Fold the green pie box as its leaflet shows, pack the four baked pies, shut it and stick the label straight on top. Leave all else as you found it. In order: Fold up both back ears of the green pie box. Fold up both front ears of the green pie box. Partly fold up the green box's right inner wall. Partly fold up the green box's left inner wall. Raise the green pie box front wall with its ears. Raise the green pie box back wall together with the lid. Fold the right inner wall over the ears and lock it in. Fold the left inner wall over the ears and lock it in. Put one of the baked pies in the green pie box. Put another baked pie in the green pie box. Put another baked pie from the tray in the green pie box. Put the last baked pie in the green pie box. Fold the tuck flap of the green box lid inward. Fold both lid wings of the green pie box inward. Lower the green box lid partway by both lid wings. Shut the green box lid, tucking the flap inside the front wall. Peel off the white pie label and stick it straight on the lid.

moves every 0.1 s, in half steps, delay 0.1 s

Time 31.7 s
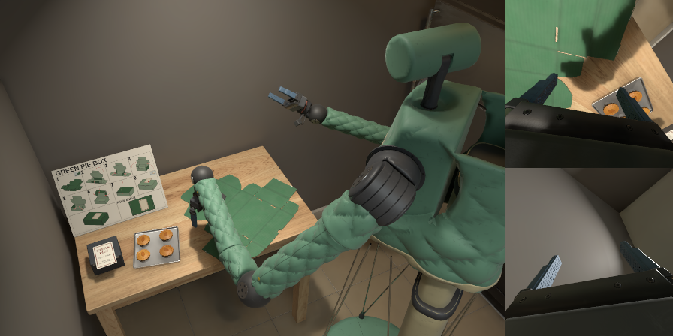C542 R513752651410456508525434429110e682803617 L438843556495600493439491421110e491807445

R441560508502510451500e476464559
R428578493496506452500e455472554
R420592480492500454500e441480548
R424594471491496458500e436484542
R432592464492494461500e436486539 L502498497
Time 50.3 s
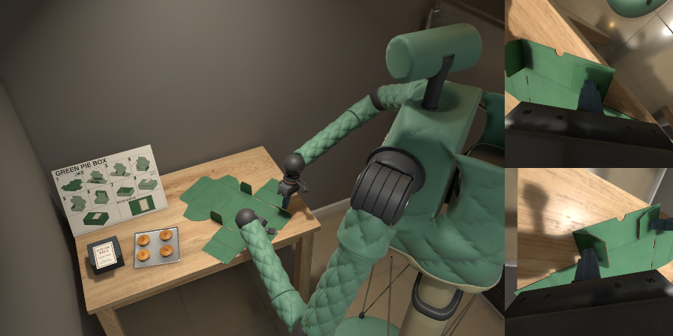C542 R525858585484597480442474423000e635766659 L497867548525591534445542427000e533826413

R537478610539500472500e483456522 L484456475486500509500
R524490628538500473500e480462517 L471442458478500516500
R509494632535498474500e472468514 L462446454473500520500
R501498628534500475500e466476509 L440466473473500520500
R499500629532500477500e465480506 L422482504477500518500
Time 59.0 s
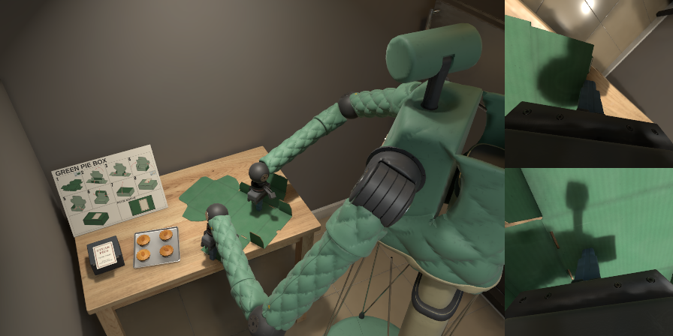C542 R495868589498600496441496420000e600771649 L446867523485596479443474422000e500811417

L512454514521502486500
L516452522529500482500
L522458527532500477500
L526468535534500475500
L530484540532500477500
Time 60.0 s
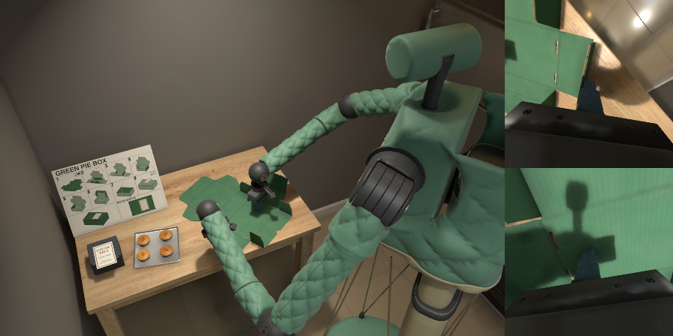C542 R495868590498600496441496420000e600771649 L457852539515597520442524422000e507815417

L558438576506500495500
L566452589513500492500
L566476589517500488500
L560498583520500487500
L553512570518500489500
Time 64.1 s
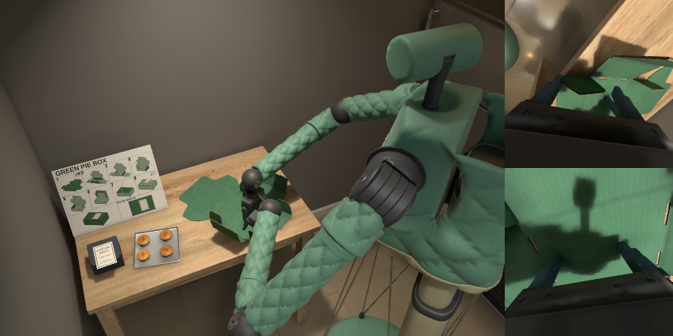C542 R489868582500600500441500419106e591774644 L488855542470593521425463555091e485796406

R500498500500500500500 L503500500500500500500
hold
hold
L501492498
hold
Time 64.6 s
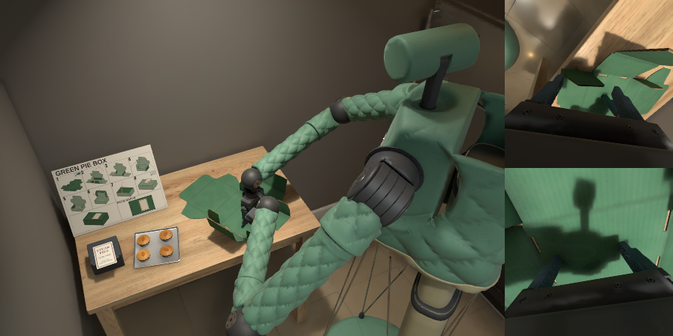C542 R488868582500600500441500419106e591774644 L487854542471593521425464555090e485797406

hold
R510490493503504500500 L500502493502504501500
R520480483504508498500 L495510486502508501500
R537482470504506498500 L495516486500508503500
R551494458 L498516493
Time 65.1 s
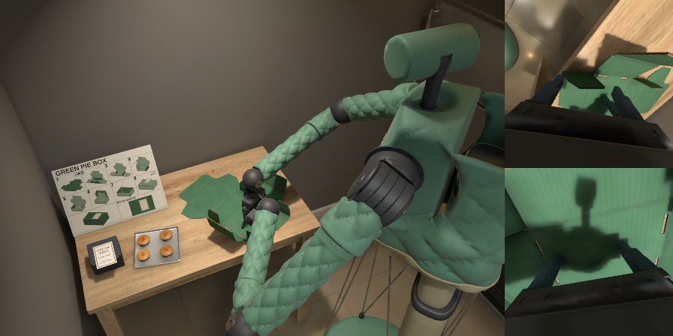C542 R491866579501600502438502422106e593774644 L487856540471593523427463557090e485795403

R542510467501502498500e503512492 L500510500
R521522486
R504526498 L500500503
R503522500 L498498503
R504524501 L496498505
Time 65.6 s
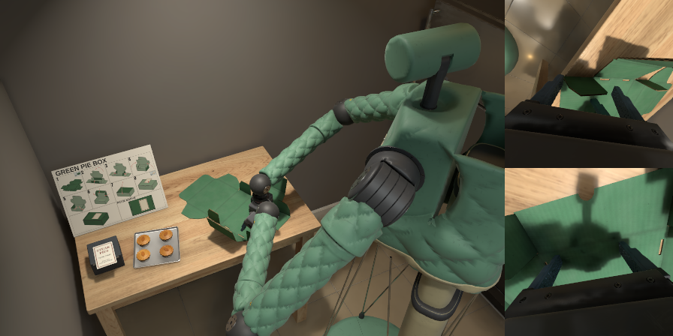C542 R497868574501600501437501422105e595776644 L486858540470593523428462558090e485795403

L492496507
L490492507
L490484507
L490480507
L488480509
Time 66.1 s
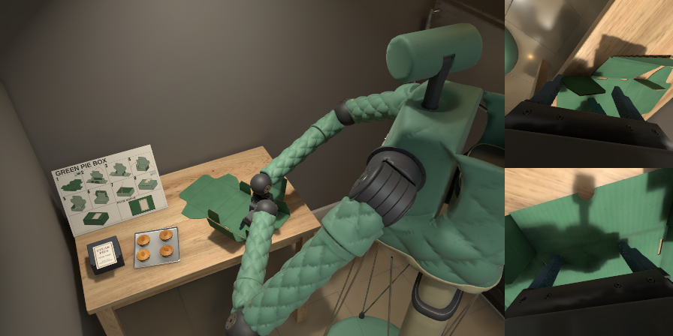C542 R497868574500600500437500422106e595776644 L485856542471593523428463558091e484795405

L487482510
L486482512
R504522501 L484482511
L484482511
R507522500506498495500 L485484514
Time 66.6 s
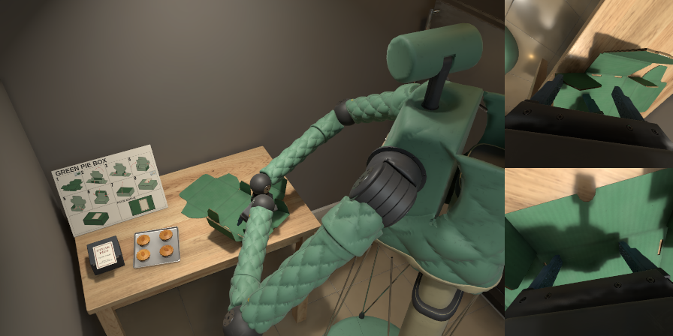C542 R497868574500600500437500422106e595776643 L482852544471593522427464558091e482794407

L485484514
L489488512
L492494507
hold
hold
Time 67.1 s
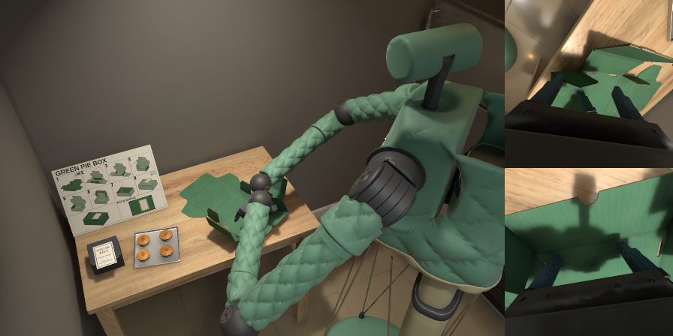C542 R497868574500600500437500422106e595776643 L480849546471593522427464559091e480793408

L485490514503502502500
L473484522503506502487
R507522500 L466484529
L467492528
L464498531
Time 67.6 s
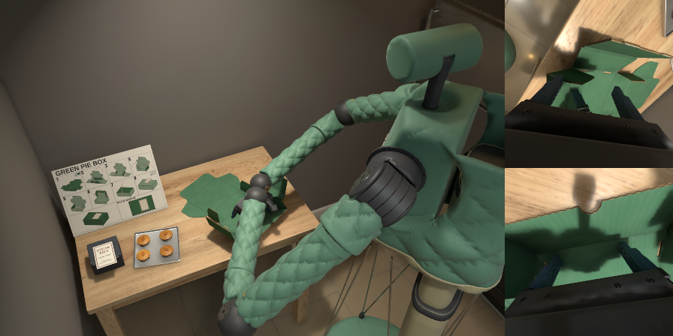C542 R497868574500600500437500422106e595776643 L475846550472593524429464560078e478791412

L462502531
L462506531
L467510528
L473512522
L481512516
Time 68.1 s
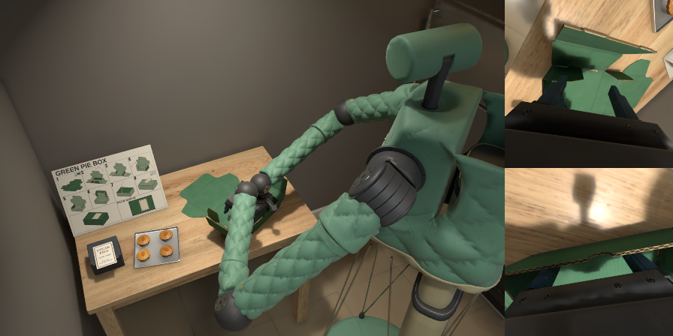C542 R497868574500600500437500422106e595776643 L466847557472593524429463560077e476791419

L490510507
R506514502 L496508502
R500478513
R492438527505498496460
R479412552502500497460e487450530
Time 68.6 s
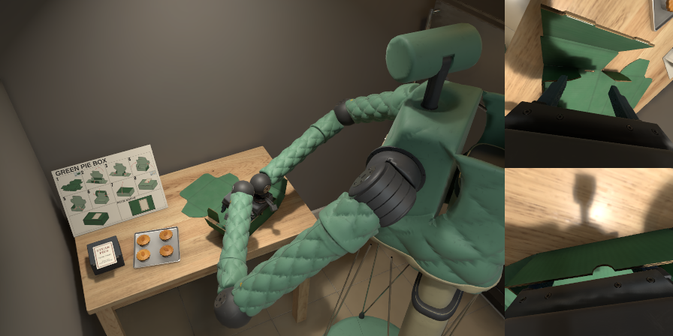C542 R497866575501600501437502422106e595774645 L465848559473593524429464560078e476791420

R471416568499500494460
R466434579491500488460
R461446586484502481477
R456454592480504477500
R455460586477504478500
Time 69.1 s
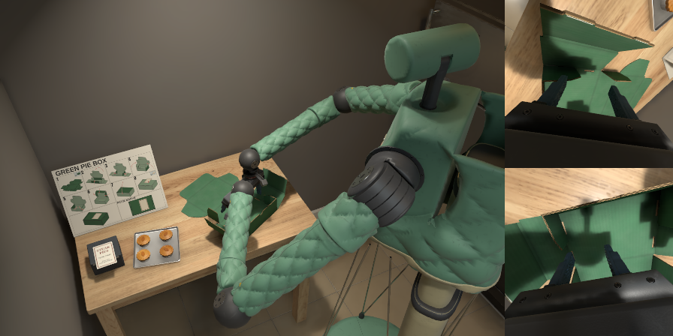C542 R488848595511599494437502423056e592763652 L465848559472593524429463560077e476791420

R458474583475502474500e448484483
R458490579473502470500e430490470
R463510570471502466500
R466526562470500463500
R474530548474500465500
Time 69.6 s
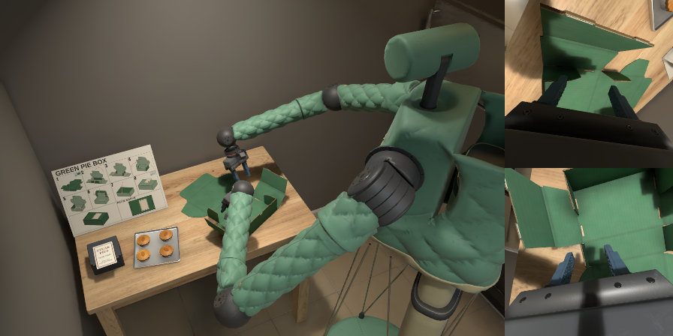C542 R477846617536588468435499424056e576761644 L465848559472593524429463560077e476791420

R479526542477500470500
R486520532482500477500
R494510515491498488500
R500502503498498496500
hold
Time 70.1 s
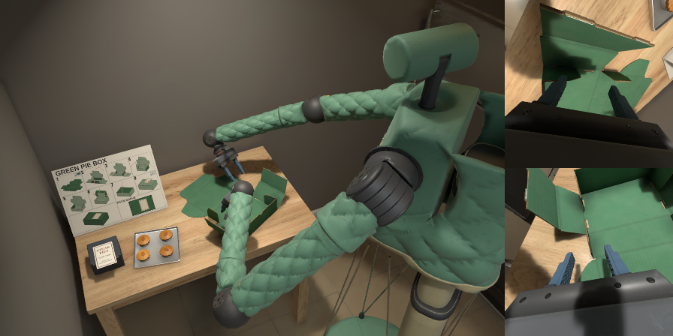C542 R472851625553572454435499424056e560763631 L464848559472593524429464560077e476791420

hold
R514516491503500500494
R524532481503500500488
R527538478
R523528482502500501460
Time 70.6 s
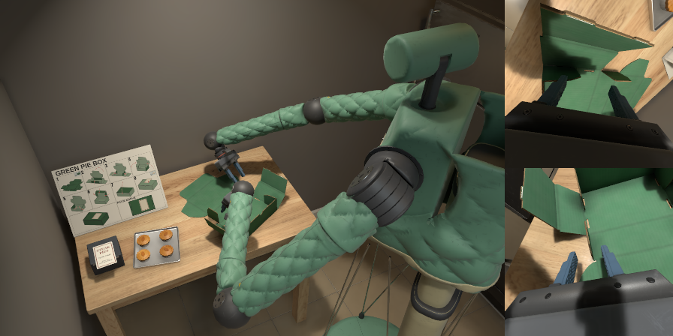C542 R475856623553572456436501424044e563767631 L464848559472593524429463560077e476791420

R516514489502500501460 L501508498
R509504494500500500477 L501510498
R504500498
R504498498502500501500
R509494494510500513500e516490519
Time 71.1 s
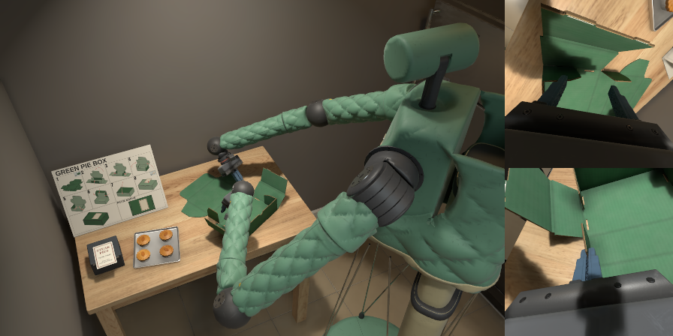C542 R477859621553573456436501424002e565768632 L465848559472593524429463560077e476791420

R514486491522500527500 L500510500
R521484488531500536500
R524482485533498540500
R526484482535498544500
R524486481533498542500
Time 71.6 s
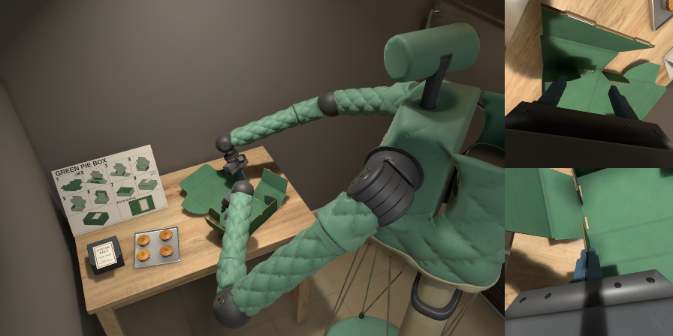C542 R481855618530592475435501424002e586763648 L465848559472593524429463560077e476791420

R516490485523498530500
hold
hold
L500510497
hold
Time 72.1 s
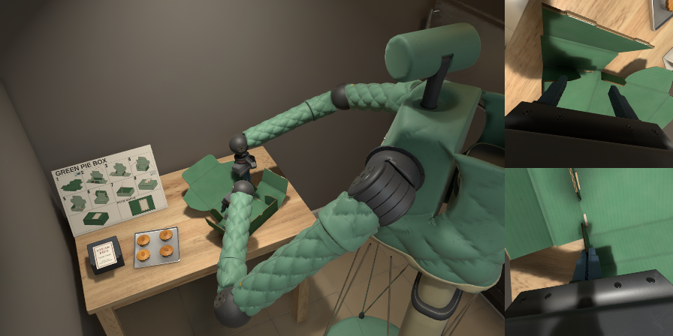C542 R483854616515598488435500424002e593762652 L465848559472593524429464560077e476791420

R508498493512498511500
R518494486526500529500
R527494480536500542500e552494524
R531498478539500544500
R532502477541498546500
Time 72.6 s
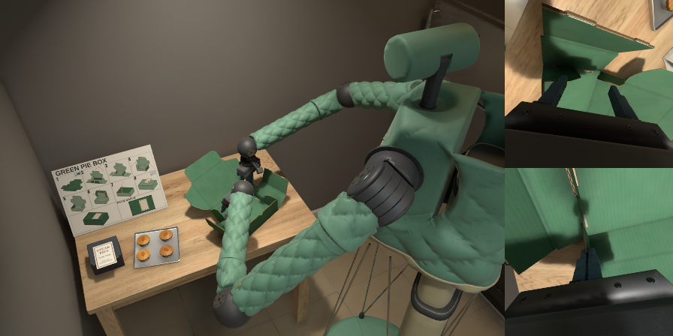C542 R487853614493600507434501425002e603761657 L464848559472593524429463560077e476791420

R531506476541498546500
R528510476539498544500
R527514478538498543500
R523518480536498539500e527546478 L501512498495500494500
R520518483532498537500e518542476 L502514501483502482500
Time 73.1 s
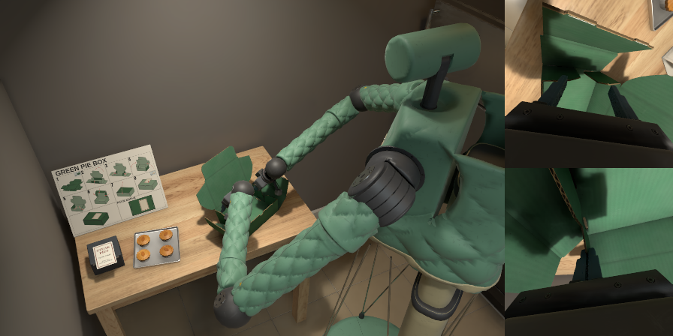C542 R494854608454579541434500425002e616770654 L464848559473593524429464560076e475791421

R515516486524498525500e510532480 L502518504476502472500
R508510493512500511500e501518488 L500522503474502468500
R502504497502500501500 L502520501478500473500
L502518497481500478500
L504512498490500487500
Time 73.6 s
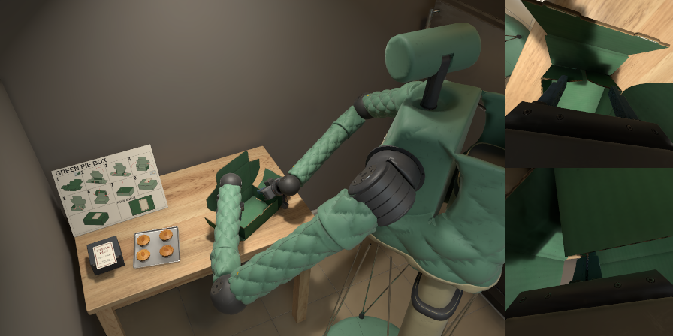C542 R496856606442564551434500425002e618775652 L464852560496600503425495566077e473790433

hold
hold
R501498498500500500500
L502510497498500499500
hold
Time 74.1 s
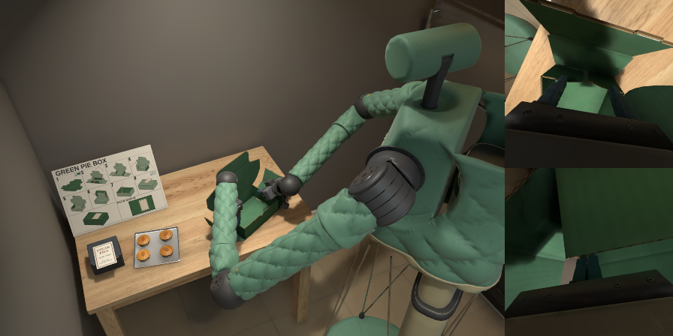C542 R496856606442564551434500425002e619775652 L464852560499600501425499566077e472790434

hold
R501498498500500500520
R501494498498500496500 L502512497
R508472499484502478500e511496506
R517446498468504463500e527496508
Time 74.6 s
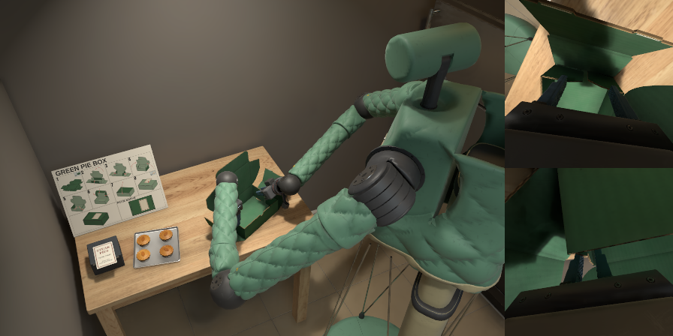C542 R497854606447570548434501425022e620774652 L464852560499600501424499566078e472790434

R531420508462500461500e539474524
R545402526463496470478e549438544
R560414553466492482500e574418555
R574450578469492492500e603414552
R568508579474492498500
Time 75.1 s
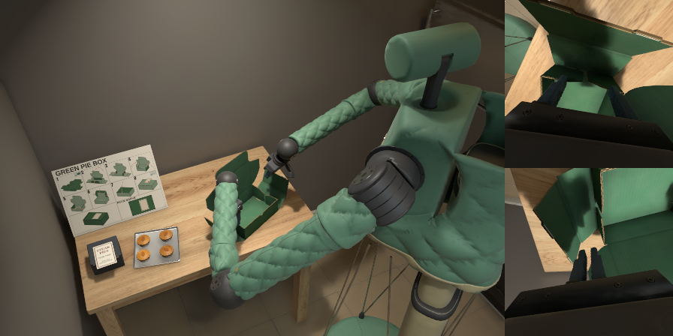C542 R509836615463591520436491423000e638759663 L464852560499600501424498565078e472790434

R550556560480494500500
R512560514487496500500 L504512495
R471518468494498501509
R452486447498498503500
R457480450499498504528e452518491
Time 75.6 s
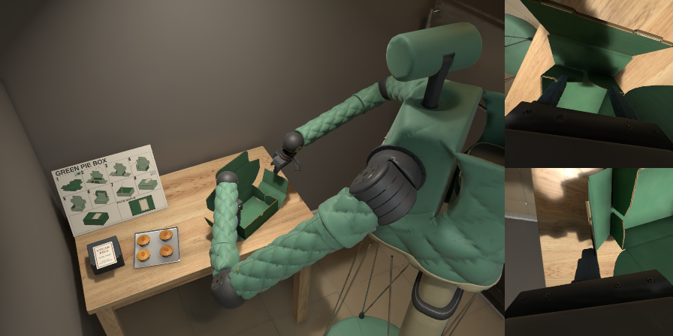C542 R510843617462592509439482423008e642760662 L464852560499600501424498565078e472790434

R463486460505500506500e456520489
R464492465512502507520e454526485
R464496468517504508500
R466498472519506504518
R468504473520508503500
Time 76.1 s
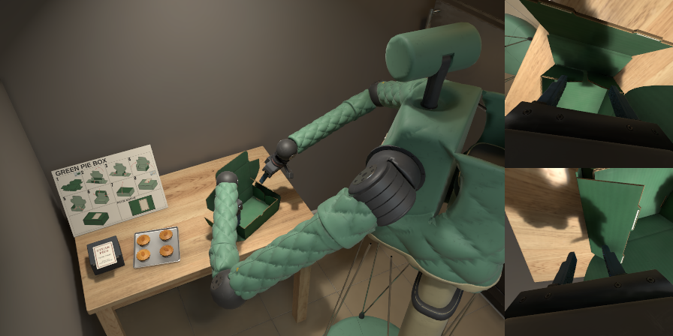C542 R500841609458589519438487422066e631766659 L464852560499600501424498565078e472789434

R470510473523508502500
R476522475520508500500
R482532477515508496500
R489540484509506494500e458526476
R494546488505502496489e470522480
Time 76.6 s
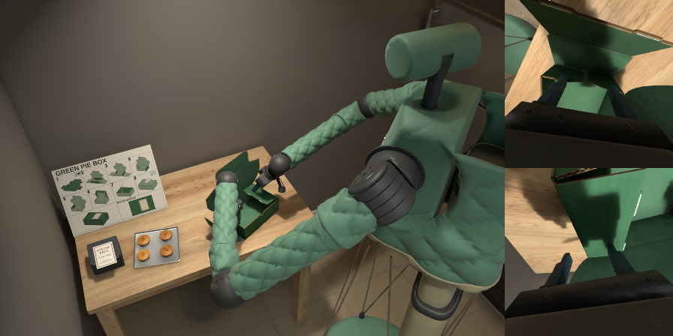C542 R495848603461585535433500426066e620775652 L464852560499600501424498565078e473790434

R498546493e485520484
R499544494500500500475e490520483
R503542500e494514488
R505540504500500500488
R508534509
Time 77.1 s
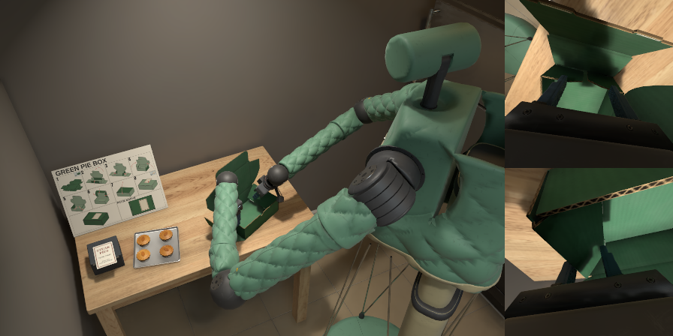C542 R494860603461585535433500426029e619779649 L464852560499600501424498565077e472790434

R510526507500500500488
R513518512
R512512511
R509512512
R505514506501500498489
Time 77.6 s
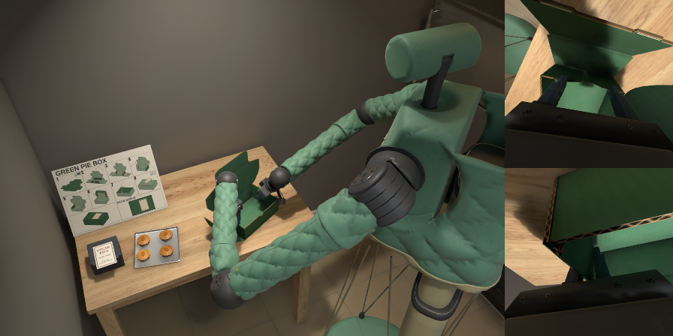C542 R496864605461585535433499426018e621780648 L464852560499600501424498566077e472790434

R505516504
R503514502
R503516502
R503518502498500499497
R503524502
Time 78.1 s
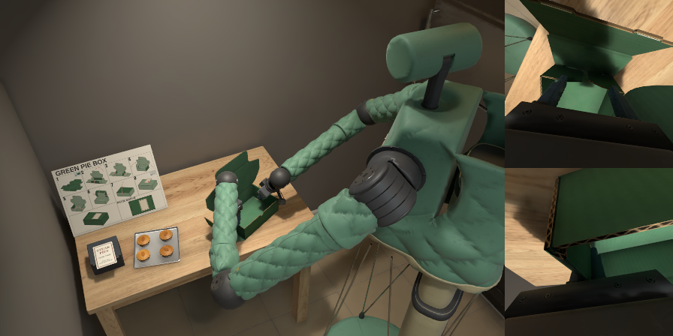C542 R496864605461585535433500426008e621780648 L464852560499600501425498566077e472790434

R503534502
R503538502
R503538502500500497504
hold
hold
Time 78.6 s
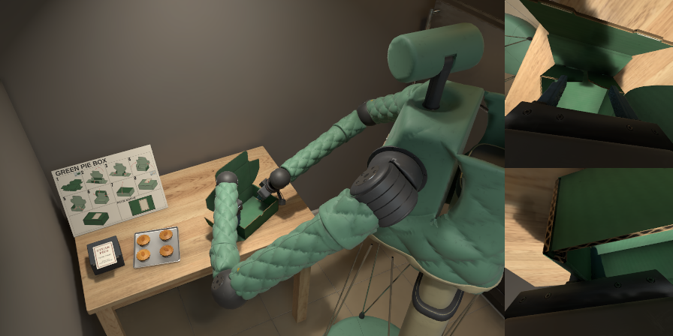C542 R496865605461585535433500426009e621781648 L464852560499600501425498566077e473790435

R503534502500500500500
hold
hold
R502528504
hold
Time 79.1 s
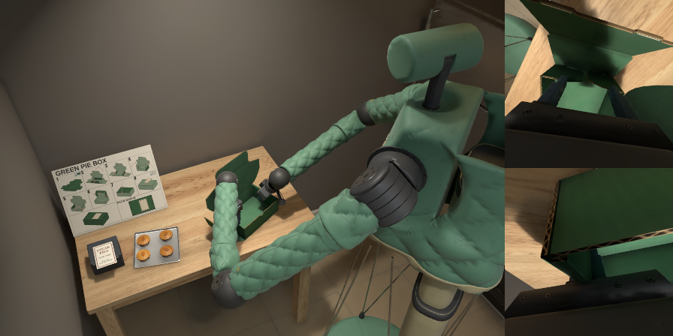C542 R496866605462586534433500425009e620781648 L464852560499600501425499566077e472790434

hold
R502522504 L503472492501490496460
R502516504e495504496 L503434490504476495460
L500422487512454494460
L499440484518438493460
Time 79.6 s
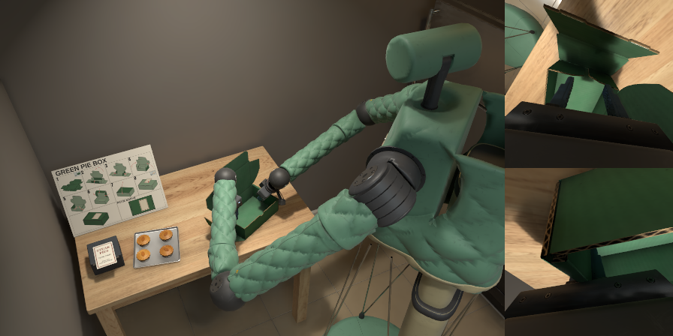C542 R496866605462586534433500425009e620780648 L464842559501600505414498551036e473790430

L493458480519428492464
L482468474519426492500
L467482468519426492500
L459492464518428493500
L452498461519428492500
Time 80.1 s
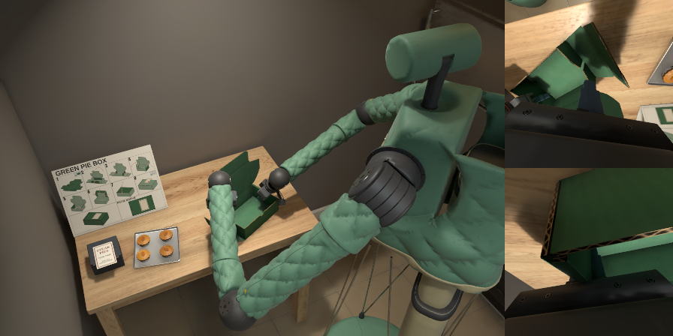C542 R496866605462586534433500425009e620780648 L457835552500597523401502488000e481796417

L448500459520428493500
L450502460519428494500
L455508464518430493500
L466540475514448495500
L483566490510468497500
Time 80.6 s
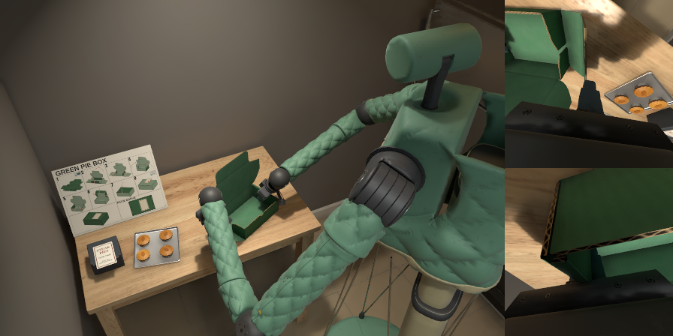C542 R496866605462586534433500425009e620780648 L445838543488593534425515435000e493803406

L518544523506486499500
L544500551503496500510
L550480557503502500509
L540484547504502501524
L532490544505500506500
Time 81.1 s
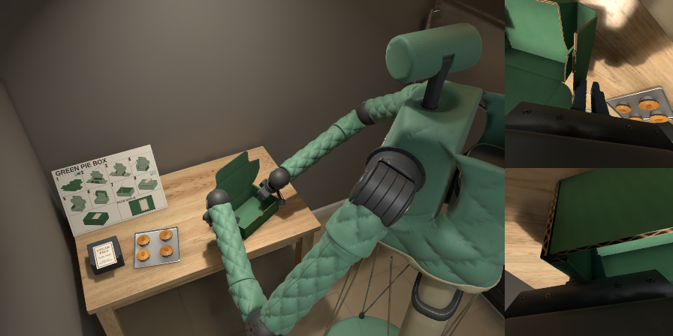C542 R496866605462586534433500425009e620780648 L452842552487592538430519431008e498809413

L529492544505498514540
L526496542503496520500
L524500538502494521530
L522506534500492523500
L520514533499492522500
